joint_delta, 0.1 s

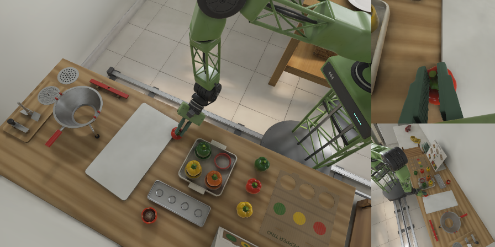R joints 14 63 123 132 59 -36, 833 -34 38, 66 49 -57, 75 -52 41, 14. Torso joints 870. Base. Camera 908 403 1055, -11 -43 -90, -97 24 1

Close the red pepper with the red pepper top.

R497486505499494507498 B500500500
